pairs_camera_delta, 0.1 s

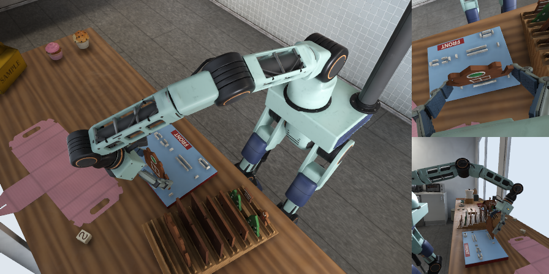R -151 94 926, 43 24 87, 63 61 -48, 131. Base. Camera 1690, 0 -62 -78

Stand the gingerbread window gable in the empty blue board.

position x=-1 y=+3 z=+2 rotation rx=+0.0 ry=+0.4 rz=-0.3 grip=-8 | base forward=+0 left=+0 turn_left=+0.0
